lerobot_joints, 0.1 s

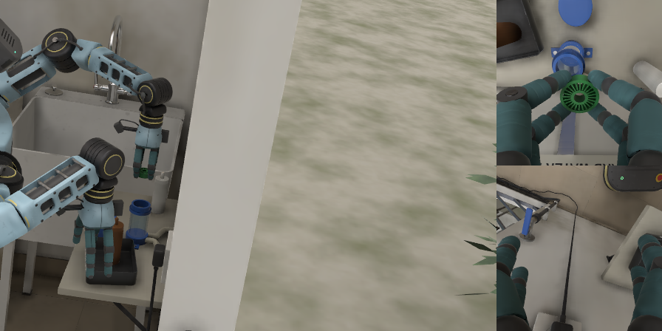R joints 83 115 -50 133 -63 112 115, 242 -403 1046, 0 0 -100, 0 100 0, 112, tips 19 -66 131, 19 66 131, -19 66 131, -19 -66 131. L joints 131 3 -117 74 -43 83 124, 466 -25 1045, 0 -1 -100, 39 92 -1, 15, tips 19 16 130, 19 -15 131, -19 -15 130, -19 16 130. Torso joints 624. Base. Camera -143 -1748 1913, 43 81 -40, 90 -39 17
{"right_j1.pos": 83.2, "right_j2.pos": 114.6, "right_j3.pos": -49.8, "right_j4.pos": 133.1, "right_j5.pos": -63.2, "right_j6.pos": 111.9, "right_j7.pos": 114.8, "right_grip.pos": 100, "right_thumb_x.pos": 18.6, "right_thumb_y.pos": -65.9, "right_thumb_z.pos": 131.1, "right_index_x.pos": 18.6, "right_index_y.pos": 65.7, "right_index_z.pos": 131.2, "right_middle_x.pos": -18.6, "right_middle_y.pos": 65.7, "right_middle_z.pos": 131.2, "right_ring_x.pos": -18.6, "right_ring_y.pos": -65.7, "right_ring_z.pos": 131.2, "left_j1.pos": 131.1, "left_j2.pos": 2.9, "left_j3.pos": -117.3, "left_j4.pos": 74.0, "left_j5.pos": -43.4, "left_j6.pos": 82.6, "left_j7.pos": 124.4, "left_grip.pos": 13, "left_thumb_x.pos": 18.9, "left_thumb_y.pos": 15.9, "left_thumb_z.pos": 130.0, "left_index_x.pos": 18.6, "left_index_y.pos": -15.3, "left_index_z.pos": 130.6, "left_middle_x.pos": -18.6, "left_middle_y.pos": -15.3, "left_middle_z.pos": 129.8, "left_ring_x.pos": -18.6, "left_ring_y.pos": 15.6, "left_ring_z.pos": 130.3, "t1.pos": 623.8, "forward.pos": 0.0, "left.pos": 0.0, "turn_left.pos": 0.0}

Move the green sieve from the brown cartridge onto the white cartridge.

{"right_j1.pos": 83.2, "right_j2.pos": 114.6, "right_j3.pos": -49.8, "right_j4.pos": 133.1, "right_j5.pos": -63.2, "right_j6.pos": 112.0, "right_j7.pos": 114.8, "right_grip.pos": 100, "right_thumb_x.pos": 18.6, "right_thumb_y.pos": -65.8, "right_thumb_z.pos": 131.2, "right_index_x.pos": 18.6, "right_index_y.pos": 65.7, "right_index_z.pos": 131.2, "right_middle_x.pos": -18.6, "right_middle_y.pos": 65.7, "right_middle_z.pos": 131.2, "right_ring_x.pos": -18.6, "right_ring_y.pos": -65.7, "right_ring_z.pos": 131.2, "left_j1.pos": 129.1, "left_j2.pos": 7.1, "left_j3.pos": -119.6, "left_j4.pos": 69.5, "left_j5.pos": -45.8, "left_j6.pos": 85.4, "left_j7.pos": 116.8, "left_grip.pos": 0, "left_thumb_x.pos": 18.3, "left_thumb_y.pos": 7.4, "left_thumb_z.pos": 126.9, "left_index_x.pos": 18.6, "left_index_y.pos": 0.2, "left_index_z.pos": 124.1, "left_middle_x.pos": -18.6, "left_middle_y.pos": -1.9, "left_middle_z.pos": 124.1, "left_ring_x.pos": -18.6, "left_ring_y.pos": 0.4, "left_ring_z.pos": 123.9, "t1.pos": 623.7, "forward.pos": 0.0, "left.pos": 0.0, "turn_left.pos": 0.0}
